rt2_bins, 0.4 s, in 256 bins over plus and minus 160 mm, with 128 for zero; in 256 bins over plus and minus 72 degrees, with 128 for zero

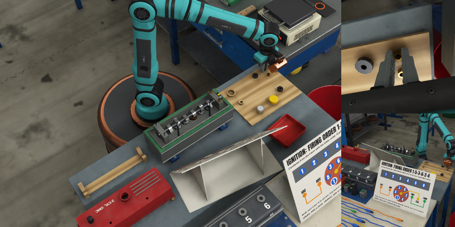R 472 402 22, 0 0 -100, 3 100 0, 12. Camera 1324 -681 1553, -49 31 -81, 61 79 -7

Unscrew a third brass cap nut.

0 128 128 134 128 128 126 199
